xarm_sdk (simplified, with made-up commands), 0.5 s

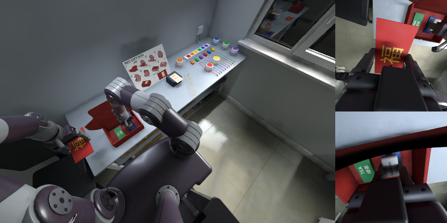R 471 -41 60, 9 -1 -100, -1 -100 1, 39. L 380 201 317, 0 -1 -100, 0 -100 1, 84. Base. Camera -5 -41 876, 39 -32 -86, -63 -78 0
right.set_servo_cartesian([471.3, -40.9, 60.0, 179.7, -4.9, -0.3])
right.set_gripper_position(356)
left.set_servo_cartesian([380.4, 201.2, 316.7, 179.7, 0.1, -0.2])
left.set_gripper_position(763)
base.move(0.0, 0.0, 0.0)

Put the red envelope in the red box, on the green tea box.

right.set_servo_cartesian([472.8, -40.4, 32.3, 179.8, -5.2, -0.3])
right.set_gripper_position(312)
left.set_servo_cartesian([380.9, 201.3, 316.5, 179.7, 0.1, -0.2])
left.set_gripper_position(719)
base.move(0.0, -0.2, 0.0)
